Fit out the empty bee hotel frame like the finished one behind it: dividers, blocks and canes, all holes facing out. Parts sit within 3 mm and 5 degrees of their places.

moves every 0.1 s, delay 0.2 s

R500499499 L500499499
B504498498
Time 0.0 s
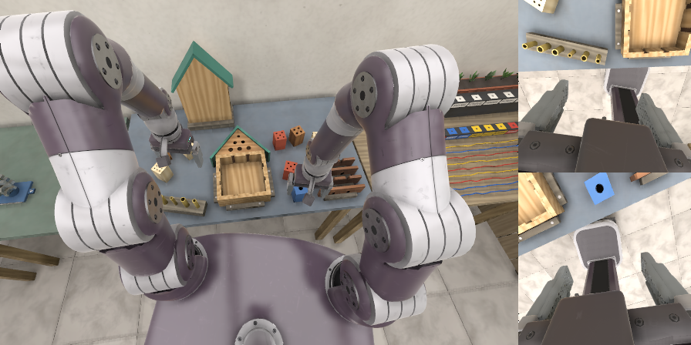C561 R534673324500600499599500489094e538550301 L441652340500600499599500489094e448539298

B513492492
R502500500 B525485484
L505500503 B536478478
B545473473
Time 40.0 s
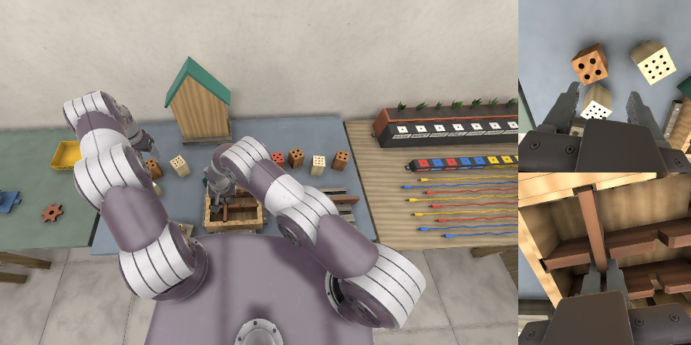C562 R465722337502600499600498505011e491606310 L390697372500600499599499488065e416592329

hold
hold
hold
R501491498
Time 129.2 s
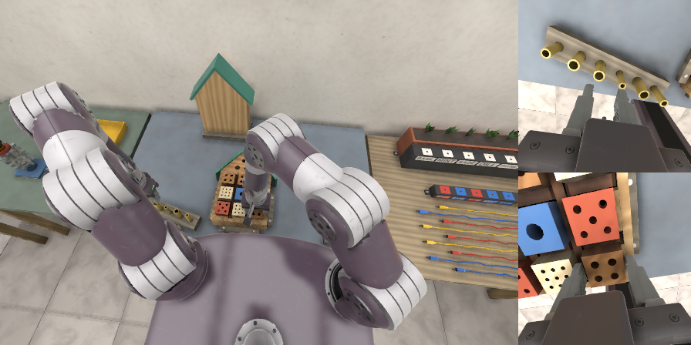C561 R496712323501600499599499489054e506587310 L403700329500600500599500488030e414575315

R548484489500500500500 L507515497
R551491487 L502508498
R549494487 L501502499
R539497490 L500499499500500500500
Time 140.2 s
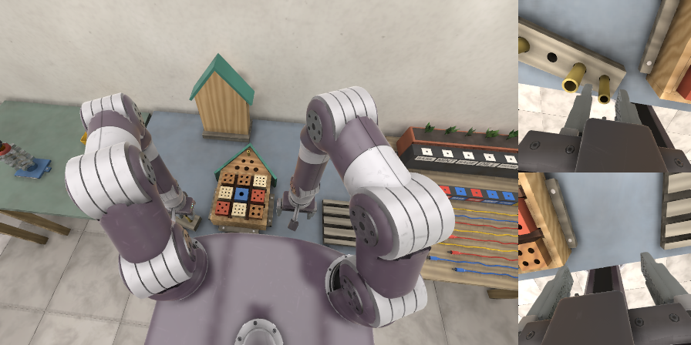C561 R528699315500600499599500489093e529572310 L430715319500600499599500489034e429587323

hold
hold
L501499499500500500467
hold
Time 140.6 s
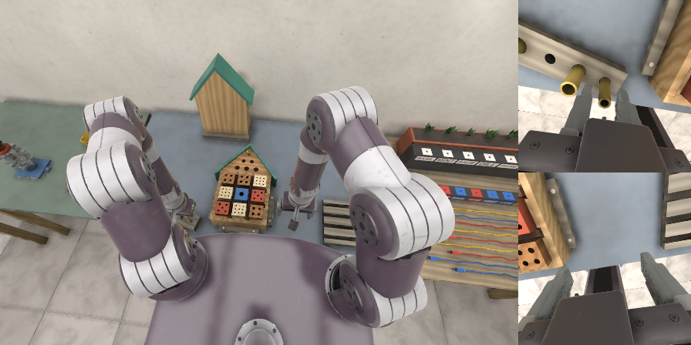C561 R528699315500600499599500489093e529572310 L430717319500600500599500489034e428589323

hold
hold
L501497499
L501489499
L501479499
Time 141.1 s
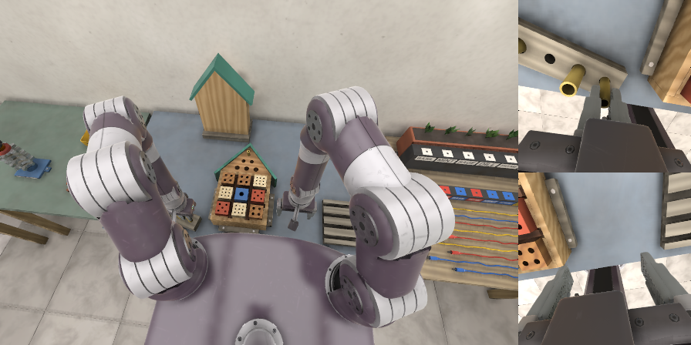C561 R528699315500600499599500489093e529572310 L430717319500600499599499489014e428589323

L500466499
L501457500
L505453502
L510456508
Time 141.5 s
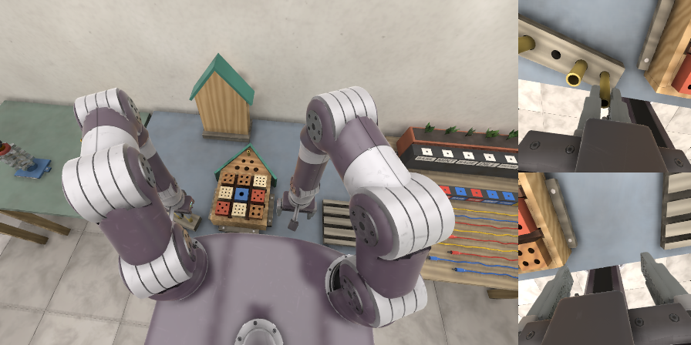C561 R528699315500600499599500489093e529572310 L430708319500600500599500489014e429581320

L521468520
L530481531
L535490536
L537493538
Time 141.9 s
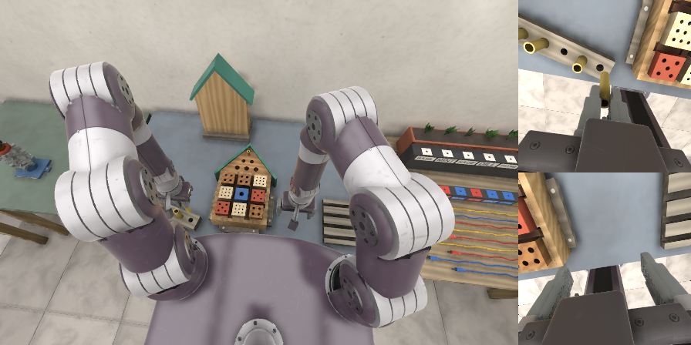C561 R528699316500600499599500489093e529572311 L435690324500600500599500489014e438564315

L538495537
L538496537
L538497537
L537498537
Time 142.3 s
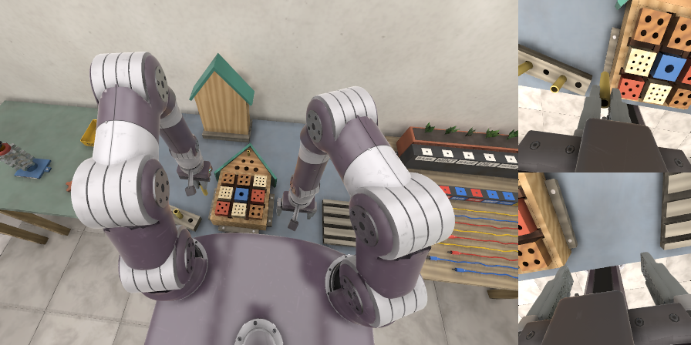C562 R528699315500600499599500489093e529572310 L449687339499600499599501489014e451563319

L537499537
L537500537
L537501538
L537503537
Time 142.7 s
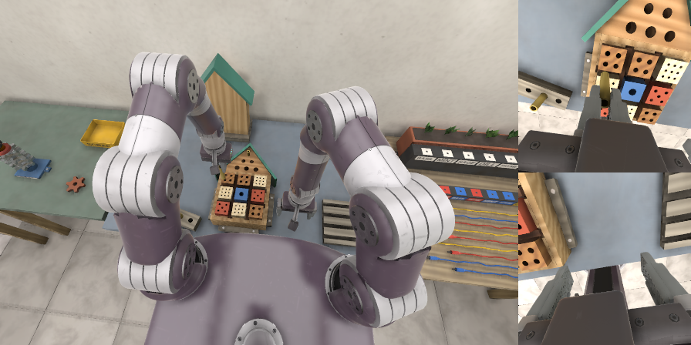C561 R528699315500600499599500489093e529572310 L465687355499600499599501489014e461567324

L537505537
L535508535
L527516528
L519524519
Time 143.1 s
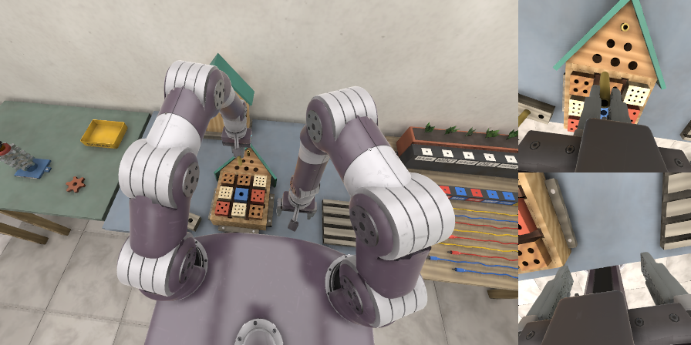C561 R527699315500600499599500489093e529572310 L480688372499600499599501489014e470576330

L510523510
L504517503
L500509499
hold
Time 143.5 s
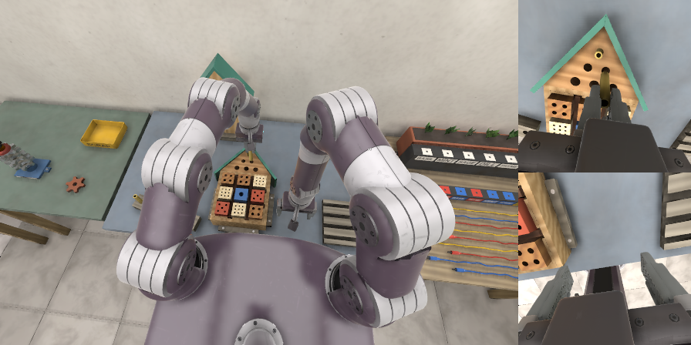C562 R527699315500600499599500489093e529572310 L488697381499600499599500489014e475589335

hold
hold
L501500499
L501501498501501501500
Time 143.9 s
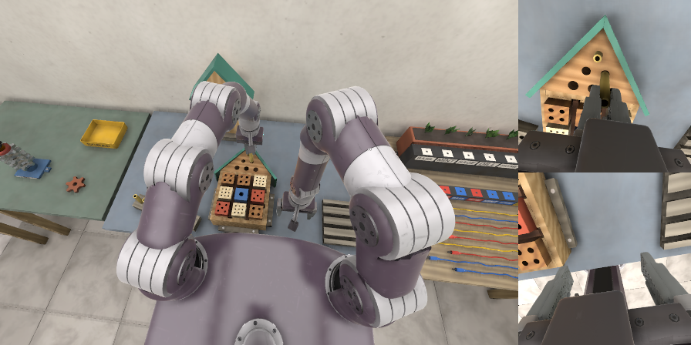C561 R527699315500600499599500489093e529572310 L489699381500600500599500489014e475591336

L501502498
L500502498
L500504499
L500504499
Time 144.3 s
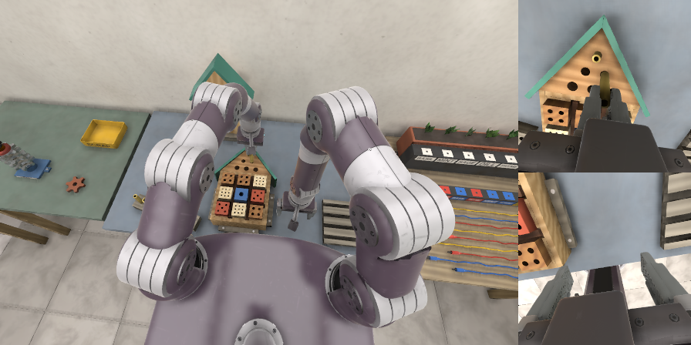C562 R527699315500600499599500489093e529572310 L489700381499600500599501488014e476591335

L500502499
hold
hold
hold
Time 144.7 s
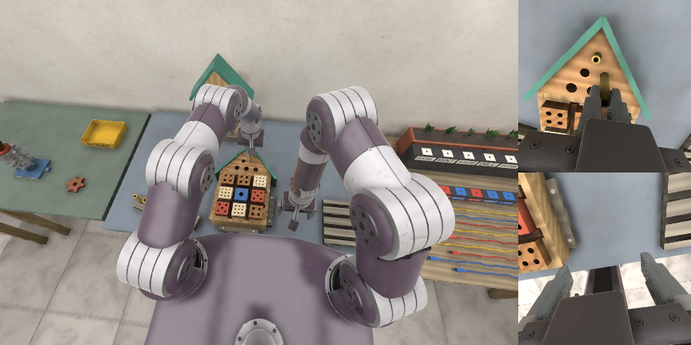C562 R527699315500600499599500489093e529572310 L489702380499600500599501488014e476593336

hold
hold
L499500499
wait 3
L500505499
L500513499
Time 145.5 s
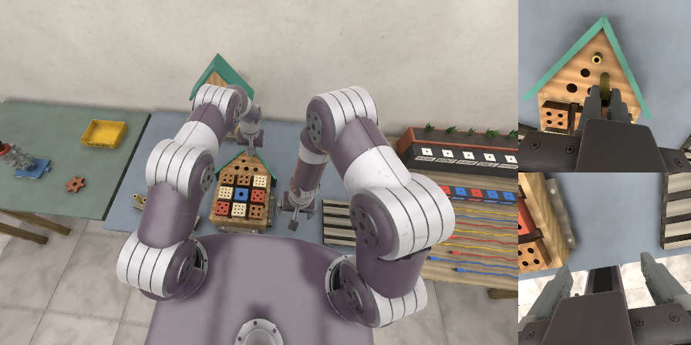C562 R527699315500600499599500489093e529572310 L489702380499600500599501488014e476593336

L500521499
L500525499
L500522499
L500516499
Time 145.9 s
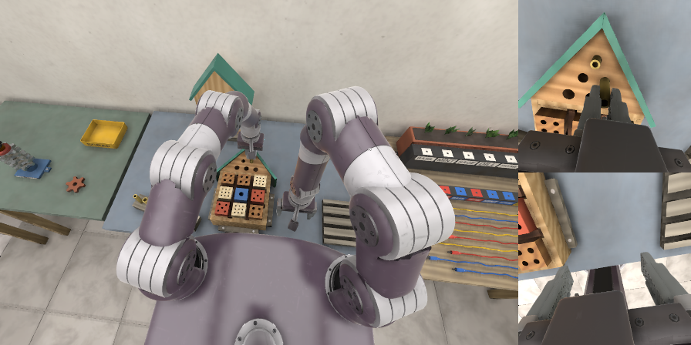C561 R527699315500600499599500489093e529572310 L489709381499600500599501488014e476598337

L500509499
L500504499500500500510
hold
hold
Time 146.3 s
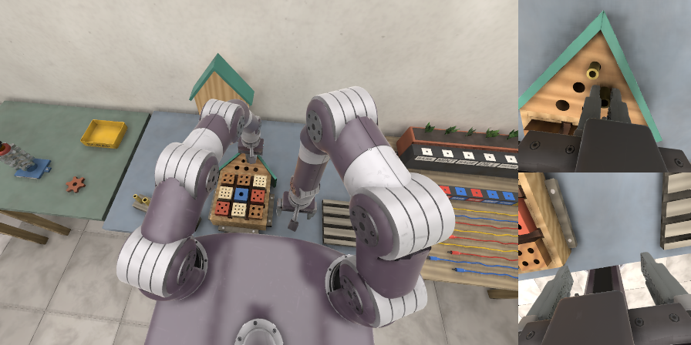C562 R527699315500600499599500489093e529572310 L489716381499600500599501488014e476605337

hold
L500497499
L500488499
L498478498
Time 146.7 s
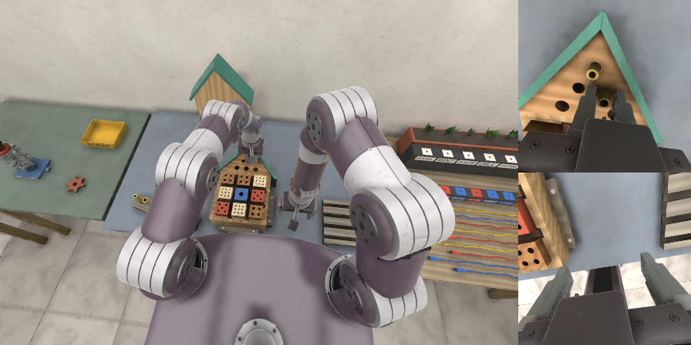C562 R527699315500600499599500489093e529572310 L489716381499600500599501488024e476605337

L487474493500497500500
L475474489500494500509
L463480485500492500500
L455488483500491500500
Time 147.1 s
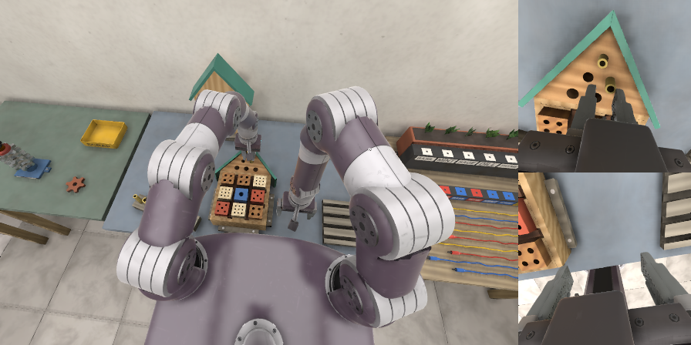C562 R527699315500600499599500489093e529572310 L485707379499600500600501491024e474597337

L452493481499491500500
L451495481499490500500
L451496481500490500500
L452497480500490501500
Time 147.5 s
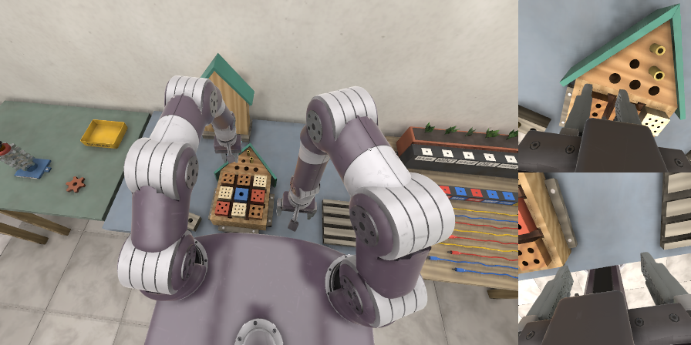C561 R528699315500600499599500489093e529572310 L466702372500600500600500505033e464586335

L452498480499490501500
L451498481499490500500
L451498481500490500500
L451499480500490501500
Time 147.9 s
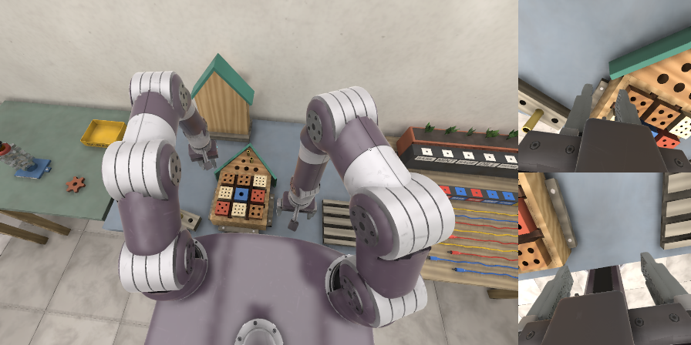C561 R528699315500600499599500489093e529572310 L445701364500600500598500519033e450582333

L452499481500491501500
L452500481499491501500
L452501480499490501500
L452501480500490501500
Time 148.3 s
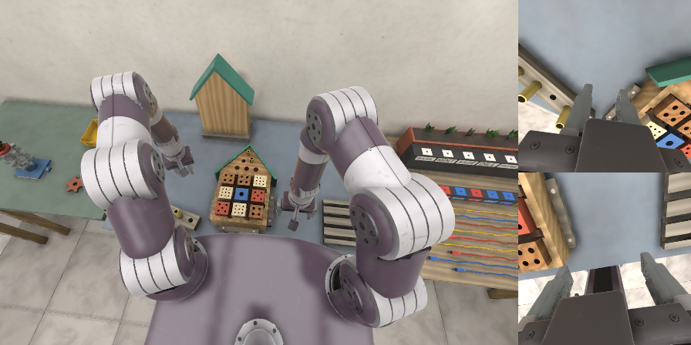C561 R528699315500600499599500489093e529572310 L425701356501600500594499533033e435580329

L452501480500490501500
L452502481500490501500
L451503481499490500500
L452504481499491500500
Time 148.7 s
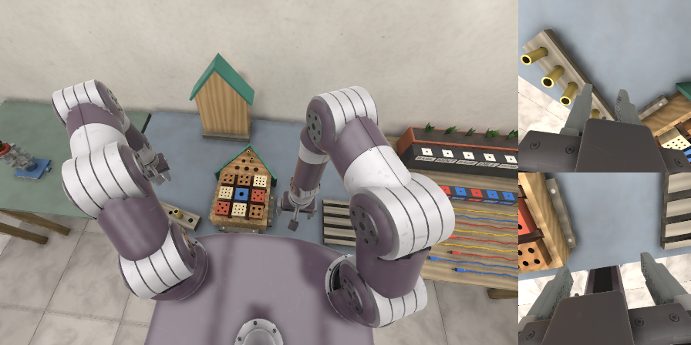C561 R528699315500600499599500489093e529572310 L404702348501600500588500547033e421581324

L454505481500491501500
L458507482500491501500
L472510488500494501500
L485512494500497501500
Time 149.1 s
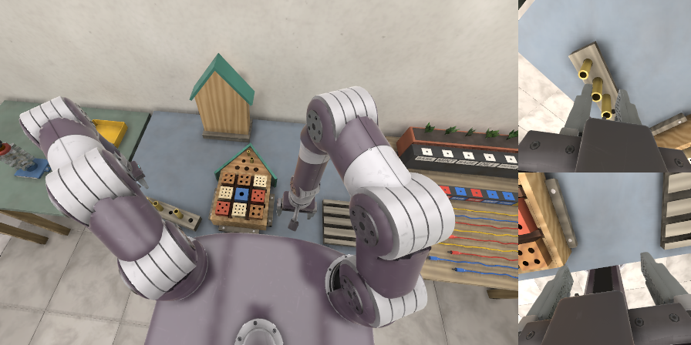C561 R528699315500600499599500489093e530572310 L384704341501600500581499559033e408585317

L495508498
L499502498
hold
hold
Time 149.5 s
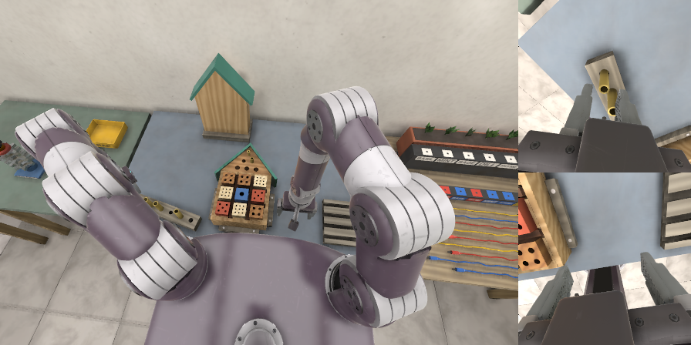C561 R528699315500600499599500489093e530572310 L378708339501600500578499562033e402590315

hold
hold
L501504500
L501509500500499501500
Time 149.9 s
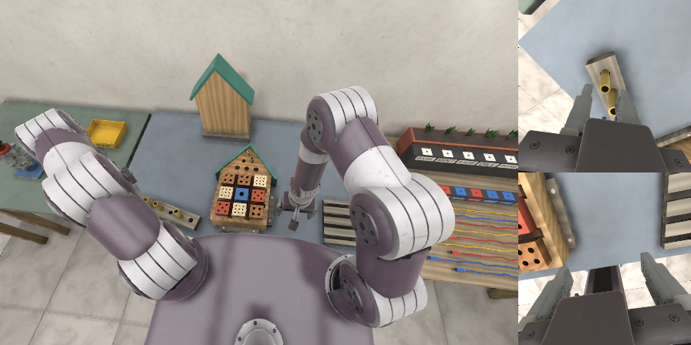C561 R528699315500600499599500489093e530572310 L378708339501600500578500562033e402590315

L501514500
L501516499
L501513499
L501508498
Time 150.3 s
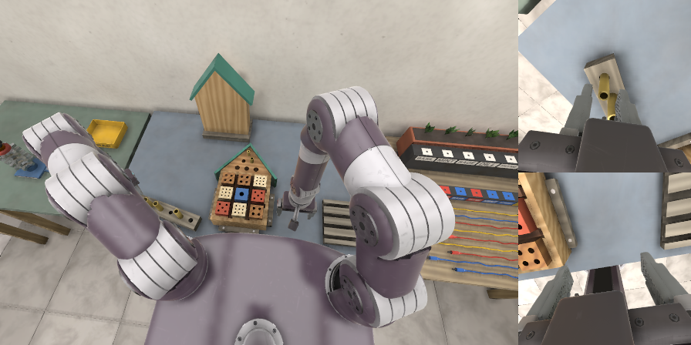C561 R528699315500600499599500489093e530572310 L378713339500600499578500563033e402593316

hold
hold
L501498499500500500467
hold
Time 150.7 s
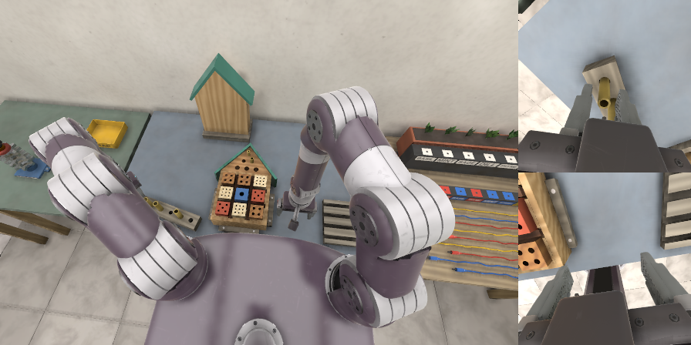C561 R528699315500600499599500489093e530572310 L378717339500600499578500563033e401597316

hold
hold
L501498499
L501490499
L501478499
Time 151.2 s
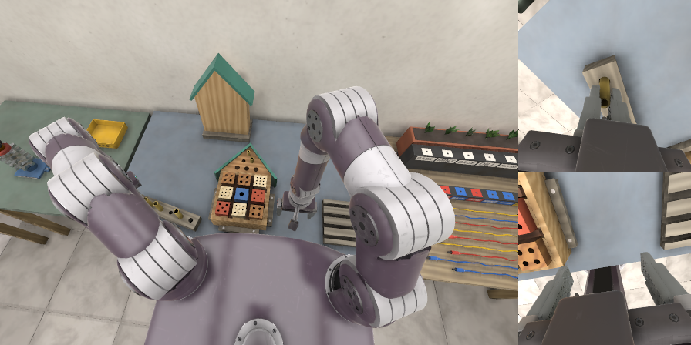C561 R528699315500600499599500489093e530572310 L378716339500600499578500563015e401597316

L501464499
L502455499
L507453502500502500500
L516457505499504500500
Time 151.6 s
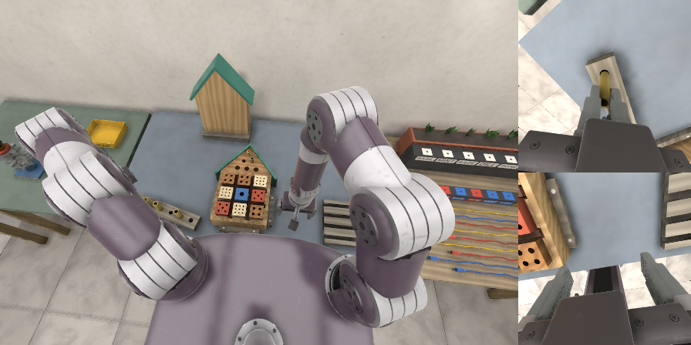C561 R528699315500600499599500489093e530572310 L378705339500600500578500563015e403589315

L530469511499507499500
L542482517500509499500
L549490520500510499500
L551494520500511499500
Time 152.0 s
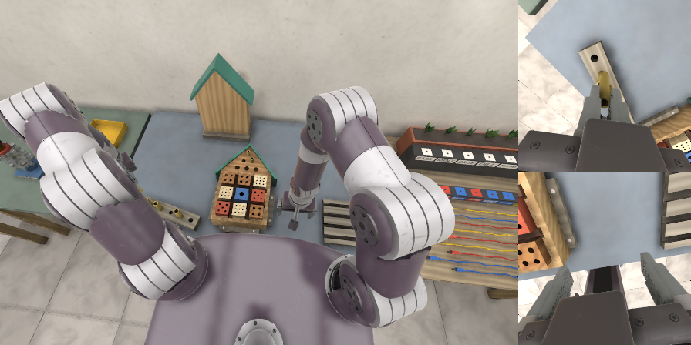C561 R528699316500600499599500489093e530572311 L387690343499600499582501557015e410575314

L551495520500511499500
L550496520500510499500
L550497520500511499500
L551498520501511499500
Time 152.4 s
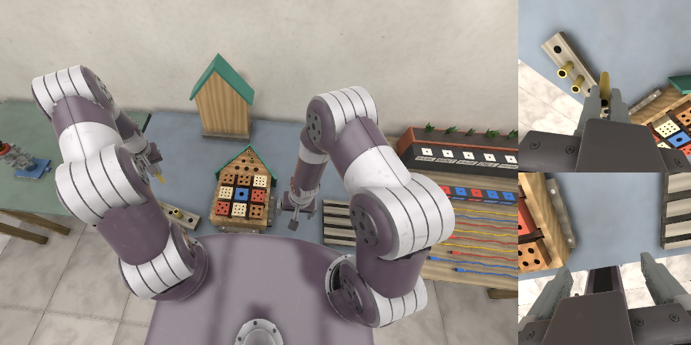C561 R528699315500600499599500489093e529572310 L407688351499600499590501543015e423570319

L551498520501511499500
L551499520500510500500
L551500520500511500500
L551500520501511499500
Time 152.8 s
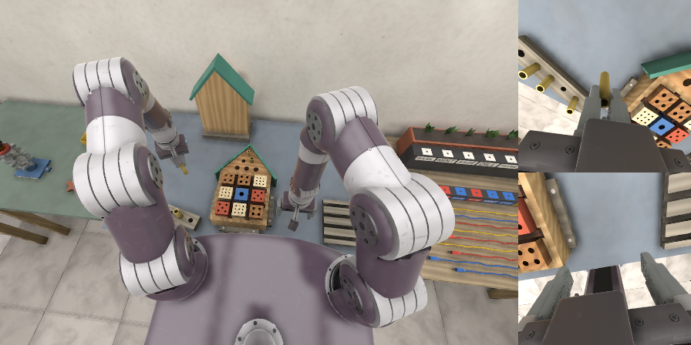C561 R528699315500600499599500489093e529572310 L428687360499600499596501528015e436570325

L551500521501511499500
L550501520500511499500
L550502520500510499500
L550504519500510499500
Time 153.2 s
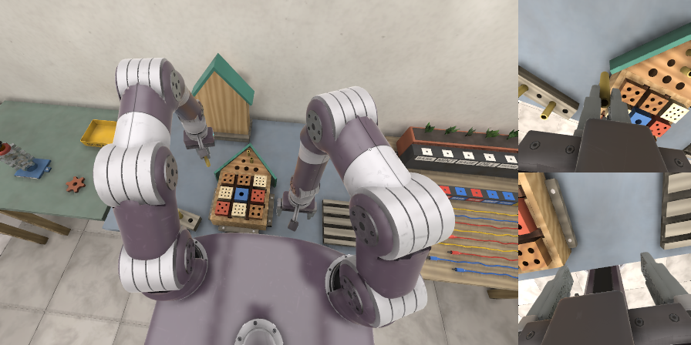C561 R528699315500600499599500489093e529572310 L449687369499600499599501512015e450572329

L550505520501511499500
L548507519501511499500
L539515515501509499500
L528523510501506499500
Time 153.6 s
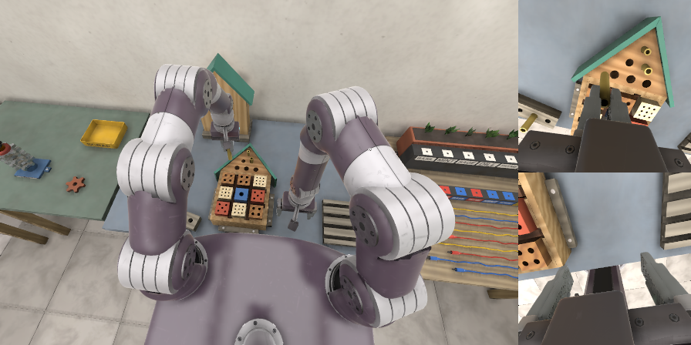C562 R527699315500600499599500489093e529572310 L470689378499600499600501497015e462578333

L515523505
L505518502500501500500
L501510500500501500500
hold
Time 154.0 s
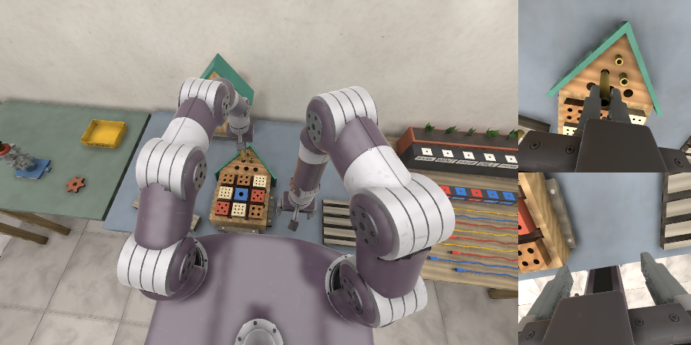C562 R527699315500600499599500489093e529572310 L480698382499600499599501490015e469589336

hold
hold
L500499497501500500500
L500499496
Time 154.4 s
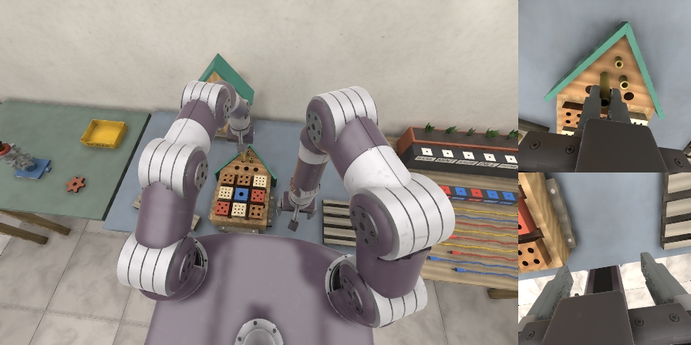C562 R527699315500600499599500489093e529572310 L480700382499600499599501489015e470591337

L500500497
L500502498
L500503499
L500504499
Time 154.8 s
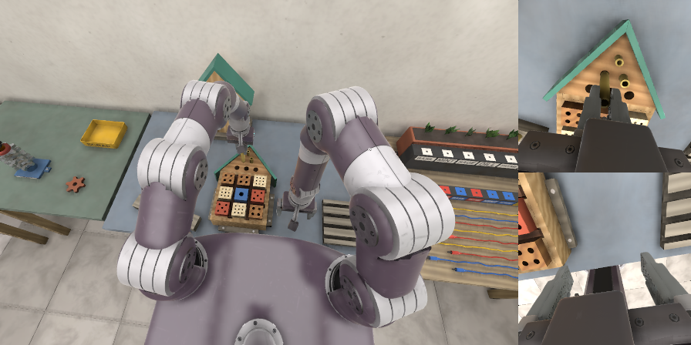C561 R527699315500600499599500489093e529572310 L480700381499600500599501489015e470590336

hold
hold
L500499499
hold
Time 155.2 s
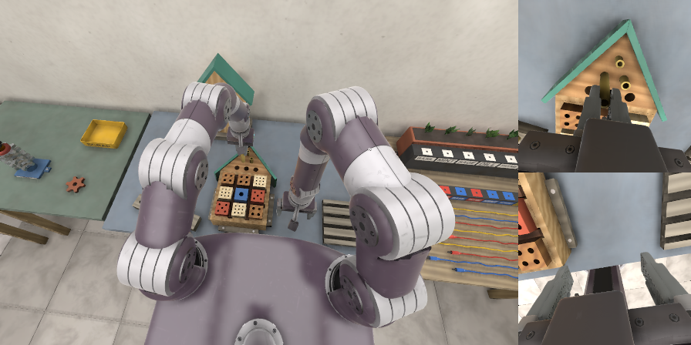C562 R527699315500600499599500489093e529572310 L480702381499600500599501489015e470592336

L500500499
L500506499
L500513499
L500520499
L500525499
L500522499
